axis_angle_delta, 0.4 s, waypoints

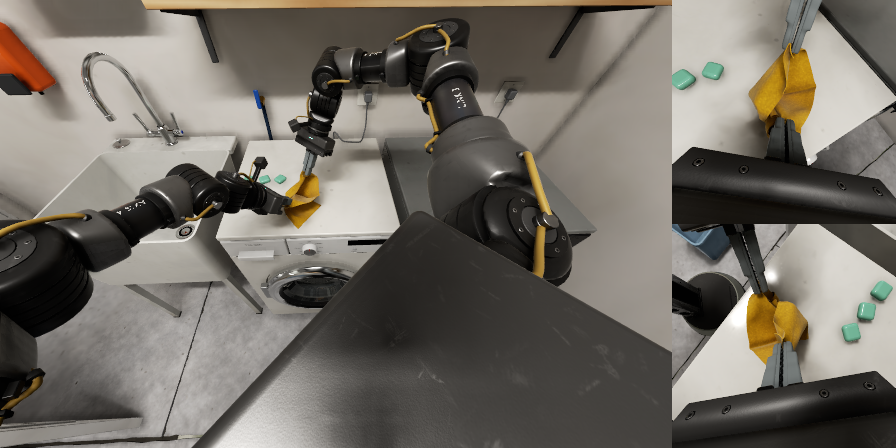R 559 -415 127, 4 42 -91, 99 6 8, 2. L 534 -304 93, 8 -70 -71, -99 -11 0, 2. Camera 102 -56 586, 42 -45 -79, -73 -68 0

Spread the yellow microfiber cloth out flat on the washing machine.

right position: 3.3 -4.9 5.0; rotation: -0.48 -0.83 -0.29 12.9; gripper: 0.0
left position: 1.9 0.7 6.1; rotation: -0.83 -0.11 0.54 7.1; gripper: 0.0
